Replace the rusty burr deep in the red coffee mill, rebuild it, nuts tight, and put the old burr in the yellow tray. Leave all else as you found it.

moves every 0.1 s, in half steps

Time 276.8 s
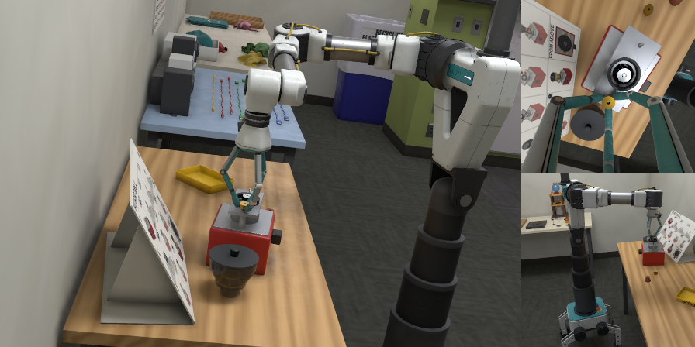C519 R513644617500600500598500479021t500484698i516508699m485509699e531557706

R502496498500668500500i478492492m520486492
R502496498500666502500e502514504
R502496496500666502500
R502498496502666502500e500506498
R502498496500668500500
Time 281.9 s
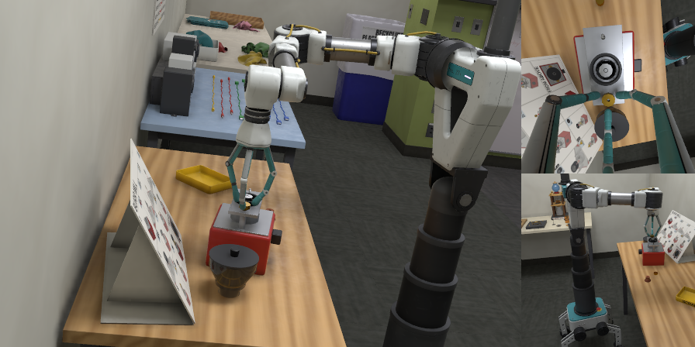C519 R513642617501600500584500446035t500476699i520512699m479512700e531558706

R502498498500334502500
R504498498500334502500e498488498
R502500498500334500500
R502506500500334500500
R502508500500342500500e500498500
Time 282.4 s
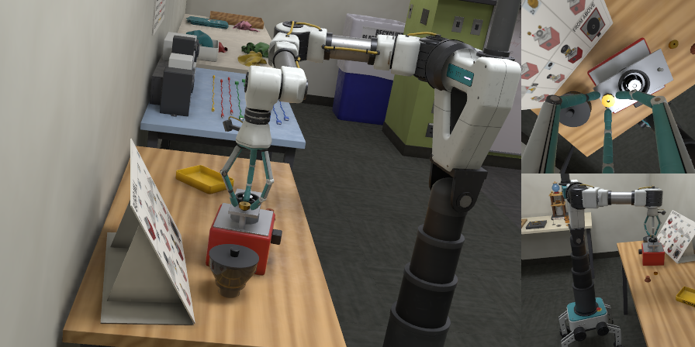C519 R513642617500600500585500552035t500476699i520512699m479512700e531556706

R502508500500384500500
R504504498500432500500
hold
hold
R502498500
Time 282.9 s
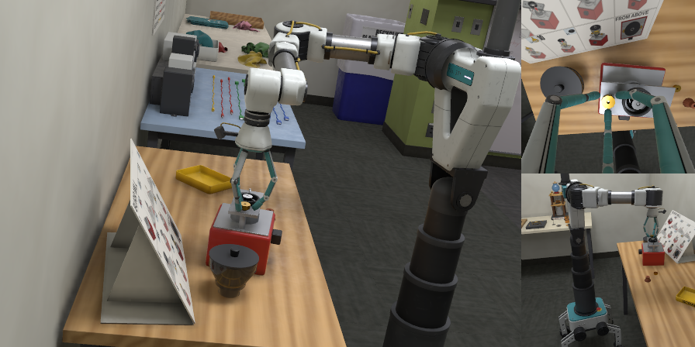C519 R513643617500600500549500587035t500476699i520512699m479512700e531555705

hold
Rt500502500i498499500m503498499
Rt500504500i496498500m505497499
Rt500504500i496498500
Rt500504500i496498500m504498500
Rt500504500i496498500m499501500
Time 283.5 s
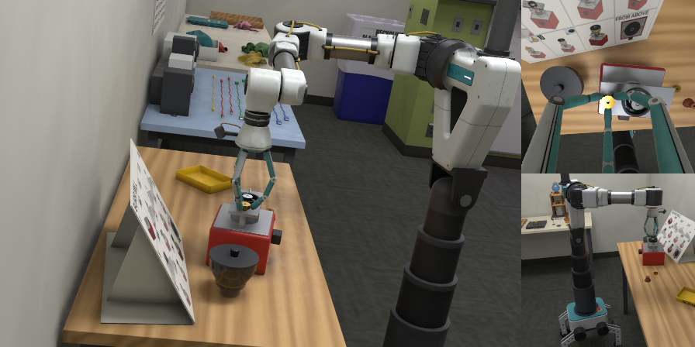C519 R513643617500600500549500587026t500481699i516510699m483509699e531555706

Rt500504500i496498500m499501500
Rt500499500i499499500m501500500
Rt500505498i493495497m508495498
Rt500510496i487491494m515491495
Rt500512496i484491494m516491494
R502498498500508500500t500511497i486492495m514492495
R502498498500550500500t500510497
